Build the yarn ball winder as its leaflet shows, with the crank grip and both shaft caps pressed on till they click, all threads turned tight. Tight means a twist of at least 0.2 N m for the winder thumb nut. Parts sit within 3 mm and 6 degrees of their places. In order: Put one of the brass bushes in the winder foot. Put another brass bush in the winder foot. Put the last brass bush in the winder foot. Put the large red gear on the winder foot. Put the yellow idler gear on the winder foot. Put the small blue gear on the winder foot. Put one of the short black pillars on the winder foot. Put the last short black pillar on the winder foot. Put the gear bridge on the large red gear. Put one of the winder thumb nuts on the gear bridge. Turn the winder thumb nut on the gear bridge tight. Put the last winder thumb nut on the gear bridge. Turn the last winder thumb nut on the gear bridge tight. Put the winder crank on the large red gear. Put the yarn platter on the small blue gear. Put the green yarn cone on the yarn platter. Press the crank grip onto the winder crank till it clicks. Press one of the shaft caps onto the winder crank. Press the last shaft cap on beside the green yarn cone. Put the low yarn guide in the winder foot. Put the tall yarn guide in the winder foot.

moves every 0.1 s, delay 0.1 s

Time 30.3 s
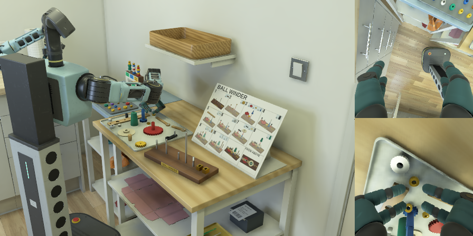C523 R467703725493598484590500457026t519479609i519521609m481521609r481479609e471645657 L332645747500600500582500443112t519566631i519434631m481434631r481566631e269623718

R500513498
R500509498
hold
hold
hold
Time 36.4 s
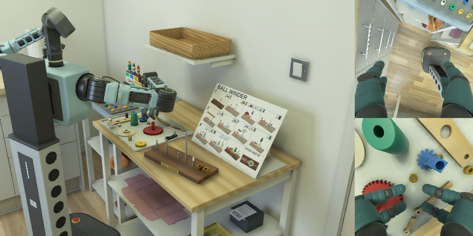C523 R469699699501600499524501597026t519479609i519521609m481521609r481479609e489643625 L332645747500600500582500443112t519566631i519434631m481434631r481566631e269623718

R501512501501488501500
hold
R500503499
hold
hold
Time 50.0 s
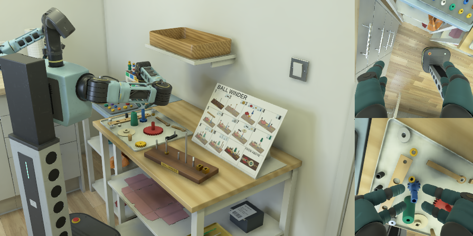C523 R459688713500600499587500450027t519478609i519521609m481521609r481479609e483641642 L332645747500600500582500443112t519566631i519434631m481434631r481566631e269623718

R500506498501501500500
R501513499
R501519498
R501522499
R500522499
R500521499
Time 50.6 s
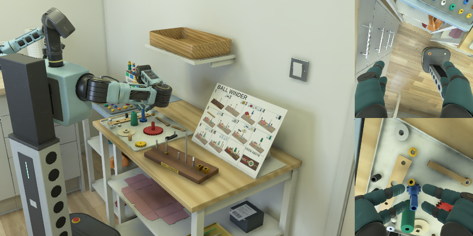C523 R459694713500600500586500449027t519478609i519521609m481521609r481479609e483643641 L332645747500600500582500443112t519566631i519434631m481434631r481566631e269623718

R500517499
R500513499
R500508498
hold
hold
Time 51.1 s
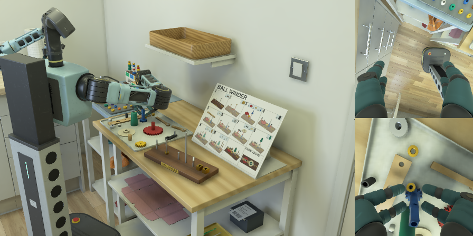C523 R459700713500600500586500449027t519478609i519521609m481521609r481479609e483646641 L332645747500600500582500443112t519566631i519434631m481434631r481566631e269623718

R500500499
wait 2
Rt500505500i500495500m500495500r500505500
hold
Rt500505500m500495500r500505500
Rt500505500i500495500m500495500r500505500
Rt500505500i500495500m500495500r500505500
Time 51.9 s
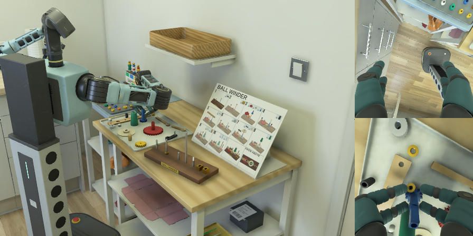C523 R459700713500600500586500449017t519484609i519517609m481516609r481484609e483646641 L332645747500600500582500443112t519566631i519434631m481434631r481566631e269623718

Rt500505500m500500499r500500499
Rt500505500i500495500m500501499r500499499
Rt500505500i500495500
Rt500505500
Rt500505500i500495501
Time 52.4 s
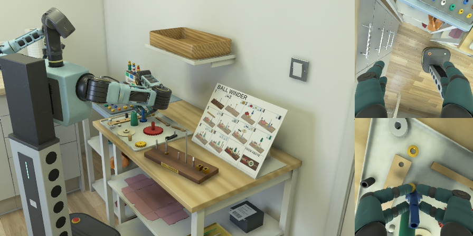C523 R459700713500600500586500449003t519491609i519510609m481516609r481484609e483646641 L332645747500600500582500443112t519566631i519434631m481434631r481566631e269623718

Ri500495501
Rt500500499i500500499m500499499r500501499
R500500497t500501498i500499497m500497498r500503498
R500500494i500499497
R501500491t500503499i500497498m500496499r500504499
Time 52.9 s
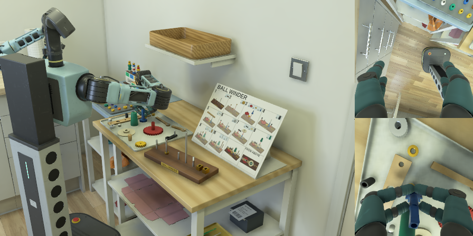C523 R459700713500600500586500449000t519494609i519508609m481516609r481484609e483646641 L332645747500600500582500443112t519566631i519434631m481434631r481566631e269623718

R502499489t500502499i500498499m500497499r500503499
R503499488
R504499488
R506499488
R509500487
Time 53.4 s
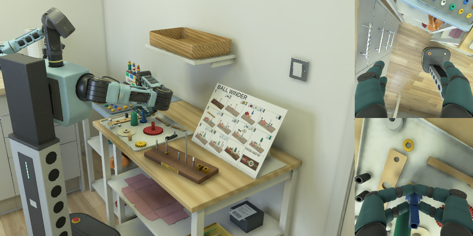C523 R460700710500600500586500449000t519495609i519508608m481515609r481485609e484646637 L332645747500600500582500443112t519566631i519434631m481434631r481566631e269623718

R512500486
R515500485
R516500485
R515499486
R511499489t500500499
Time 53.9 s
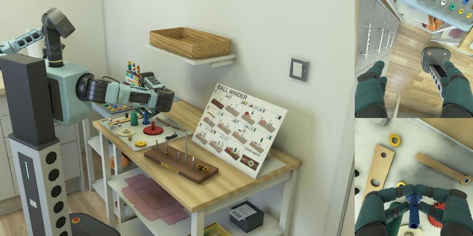C523 R465700705500600500586500449000t519495609i519508608m481515609r481485609e487645631 L332645747500600500582500443112t519566631i519434631m481434631r481566631e269623718

hold
R503500496i500499499
hold
Ri500499499
Rt500501500
